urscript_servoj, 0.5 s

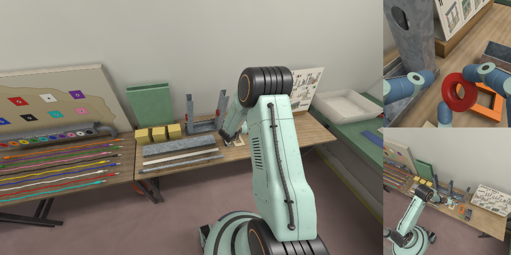R joints 9 48 116 55 -58 108, 525 -265 120, 47 -78 -41, -86 -29 -42, 40, tips 0 -24 145, 28 12 146, -27 12 146. Torso joints 311. Base. Head -12 50. Camera 45 194 759, 63 -13 -77, -21 -98 0
servoj([0.1575, 0.8319, 2.0265, 0.9568, -1.0176, 1.8818])
rq_move(183)
set_thumb([0.000, -0.024, 0.145])
set_index([0.028, 0.012, 0.146])
set_middle([-0.027, 0.012, 0.146])
set_torso([0.311])
set_base([0.000, 0.000, 0.0000])
set_head([-0.2084, 0.8741])

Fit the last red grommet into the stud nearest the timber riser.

servoj([0.2215, 0.8496, 2.0167, 0.5689, -1.1141, 1.3551])
rq_move(209)
set_index([0.019, 0.010, 0.144])
set_middle([-0.018, 0.011, 0.144])
set_base([0.000, 0.000, 0.0001])
